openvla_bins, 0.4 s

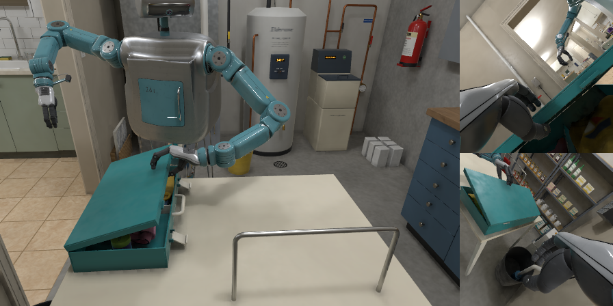R -685 -119 1193, -1 90 44, 33 42 -85, 34, tips 15 23 124, 21 71 125, 4 71 126. L -230 56 1028, -73 63 25, 67 63 38, 38, tips 15 -20 124, 21 -74 125, 4 -74 125. Base. Camera 1477, 1 -89 -45

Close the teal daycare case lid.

128 128 128 128 128 128 90 128 128 128 128 128 128 128 128 128 133 146 137 127 123 140 96 128 128 128 128 128 128 128 128 128 128 128 128
